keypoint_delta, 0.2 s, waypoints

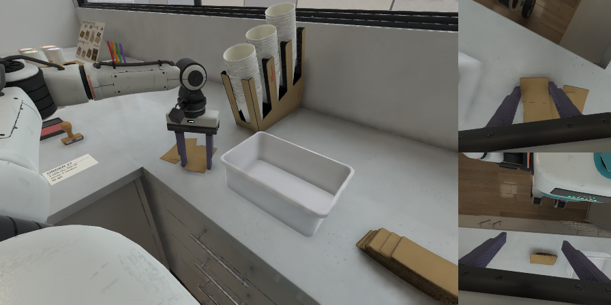R 240 55 -39, 0 100 0, -71 0 71, 128. L -96 400 502, -3 100 0, -99 -3 12, 65. Base. Head 45 36. Camera 413, 0 58 81, 100 0 0

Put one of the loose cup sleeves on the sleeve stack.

R500500501 L501498500503500500494500501 B500500500
